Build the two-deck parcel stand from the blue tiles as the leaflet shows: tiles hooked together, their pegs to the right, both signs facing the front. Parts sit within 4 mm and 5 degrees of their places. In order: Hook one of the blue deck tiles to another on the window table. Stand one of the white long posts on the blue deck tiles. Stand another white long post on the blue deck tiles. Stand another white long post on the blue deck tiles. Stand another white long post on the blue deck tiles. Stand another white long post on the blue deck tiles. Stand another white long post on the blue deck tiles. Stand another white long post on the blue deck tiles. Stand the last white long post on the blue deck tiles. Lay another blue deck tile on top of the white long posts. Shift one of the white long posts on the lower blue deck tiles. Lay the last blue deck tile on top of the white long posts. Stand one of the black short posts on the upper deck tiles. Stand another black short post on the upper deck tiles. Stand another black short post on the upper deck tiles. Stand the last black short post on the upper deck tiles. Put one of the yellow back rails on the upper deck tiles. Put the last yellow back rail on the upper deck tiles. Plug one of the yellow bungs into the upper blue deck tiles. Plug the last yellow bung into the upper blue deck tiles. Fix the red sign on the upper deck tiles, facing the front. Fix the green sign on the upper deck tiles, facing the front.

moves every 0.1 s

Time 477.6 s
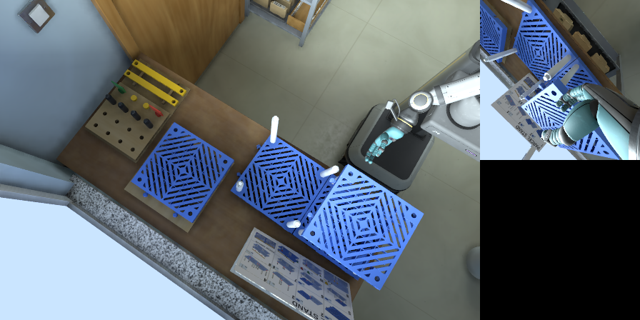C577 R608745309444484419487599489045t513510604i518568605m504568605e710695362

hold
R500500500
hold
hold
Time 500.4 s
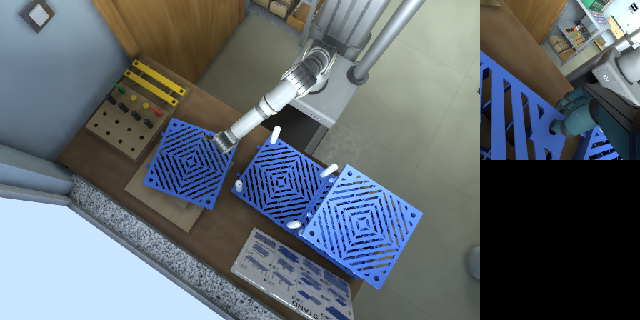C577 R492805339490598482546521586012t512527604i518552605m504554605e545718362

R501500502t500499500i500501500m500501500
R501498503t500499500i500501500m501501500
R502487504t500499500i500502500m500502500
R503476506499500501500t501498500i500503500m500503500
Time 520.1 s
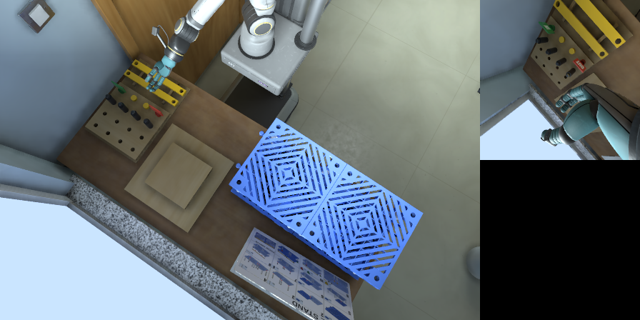C577 R423742372441489420484599497045t513510605i518568605m503568605e515675434

R493528509510486496500
R489546515517478494500
R487556518521473493500
R486562520523470492500
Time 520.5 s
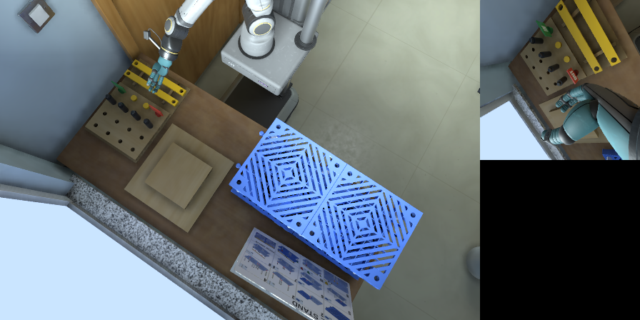C577 R421755375460505409489599511045t513510605i518568605m503568605e502677432

R486562520525468492500
R485553520526467494500
R483541518527466497500
R481526517528466500500
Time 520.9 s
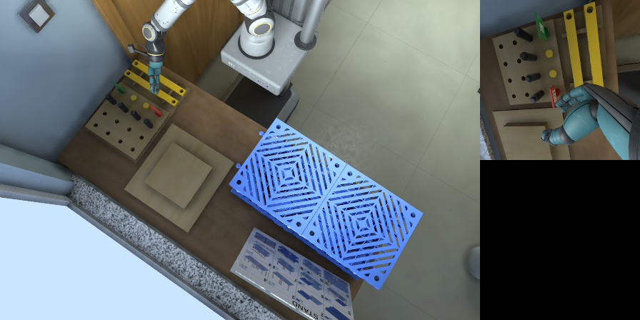C577 R417775382498535406487593535045t513510605i518568605m503568605e483684428

R480513514528466504500
R477504511527466507500
R473499508526466509500
R467497504525466512500
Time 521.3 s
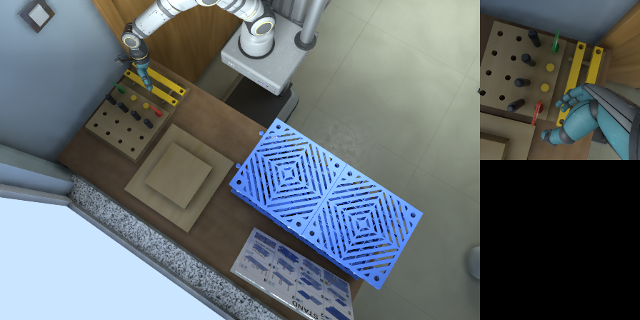C577 R410779387530563429463577552045t513510605i518568605m503568605e475691421

R462497502523466515500
R458499499521466517500
R454502498519466519500
R450507496517466522500
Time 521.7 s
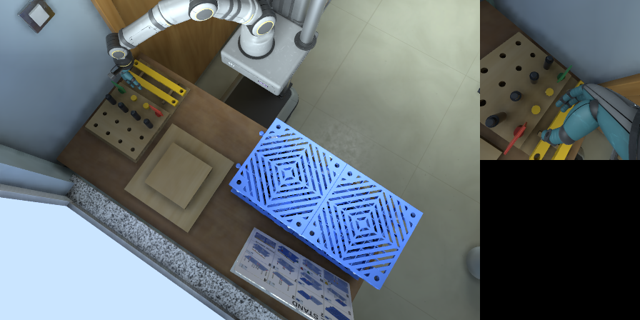C577 R396779388538585463429553547045t513510605i518568605m503568605e470699415

R447512496515466524500
R445516495512466525500
R444519495510466526500
R446521496508468525500
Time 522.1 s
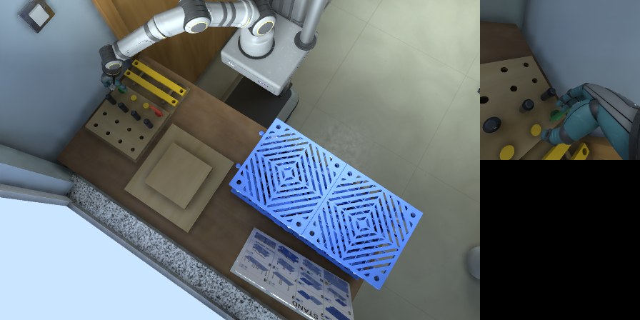C577 R377784387522597490405523519045t513510605i518568605m503568605e464709412

R452523497507471523500
R465526498504479517500
R479528499502487511500
R491522500
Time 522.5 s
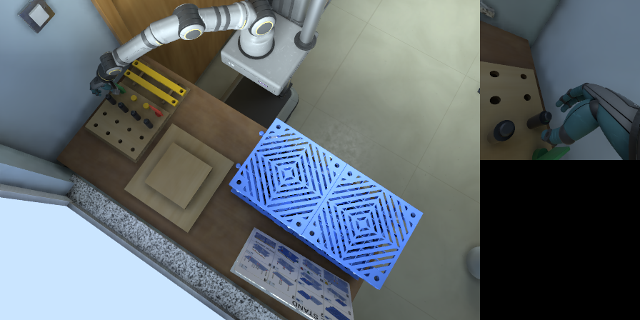C577 R364792387503600500400503493045t513510605i518568605m503568605e459719413

hold
hold
hold
hold
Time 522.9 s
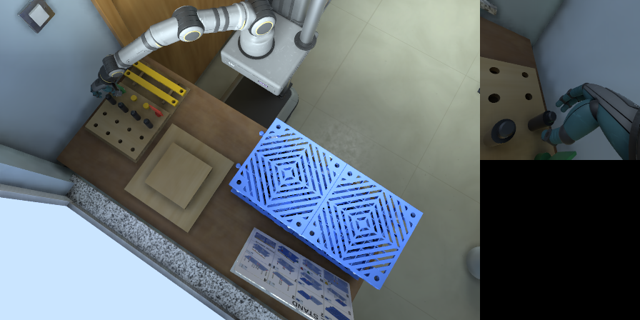C577 R362796387500600500400500490045t513510605i518568605m503568605e458720413

R500505498t500502500i500497500m500497500
R501511497t500508500i500492500m500492500
R501515495t500511500i500488500m500488500
R501514495t500512500i500488500m500488500
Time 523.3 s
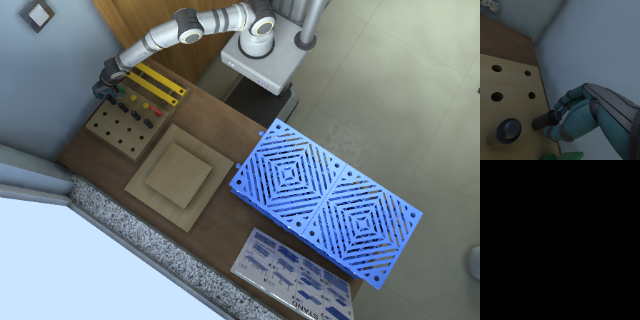C577 R362800386500600500400500490028t513518605i518559606m503559605e458722412

R501509497t500510500i500494500m500495500
Rt500505500i500495500m500495500
R501502500t500506498i500495498m500498499
Rt502518493i499486495m500493497
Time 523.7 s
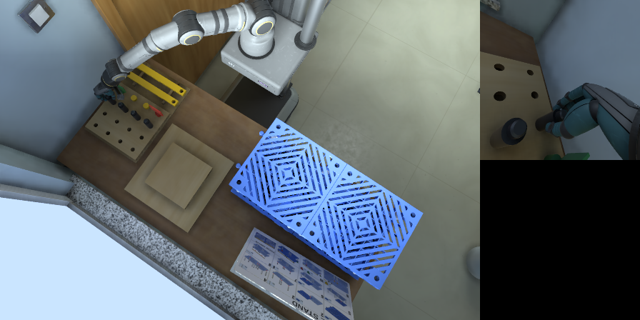C577 R363801385500600500400500490019t513523605i518555605m503555605e457723412

Rt503528488i499481492m501491496
Rt503525490i499484494
R500500500t503526490i499482494m501491497
R500498500t503525490
R500487500t502524491i499483494
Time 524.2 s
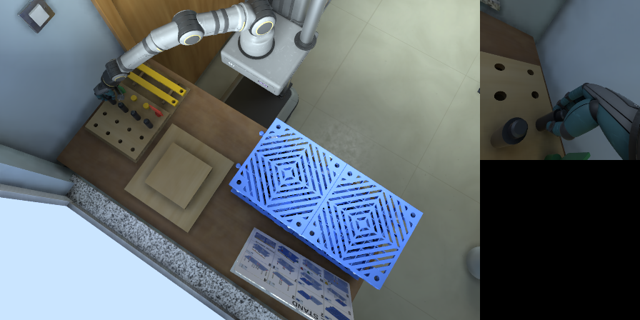C577 R363801385500600500400500490017t513524604i518554605m504554605e457723412

R500473500t502522492i499485494m500492497
R500454499t502519493i499487495m500493497
R503443497500499500500t501516495i500488496m500494498
R512439491500497500500t501515495i500490497m500495498
